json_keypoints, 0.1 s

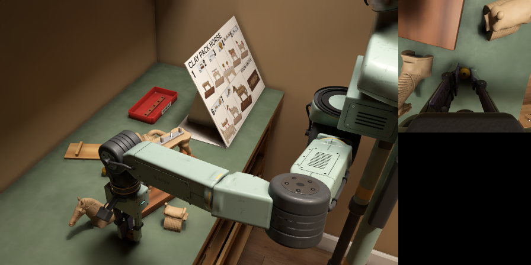R 608 306 31, 0 0 -100, -99 14 0, 23. Base. Camera 228 809 792, 31 -74 -60, -91 -41 2
{"arm": {"points": [608.0, 305.7, 151.4, 628.9, 302.5, 31.3, 586.5, 308.6, 31.4]}, "base": [0.0, 0.0, 0.000]}

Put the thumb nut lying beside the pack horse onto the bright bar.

{"arm": {"points": [608.0, 305.7, 165.4, 624.2, 303.5, 45.3, 591.2, 307.6, 45.4]}, "base": [-0.1, 0.0, 0.000]}
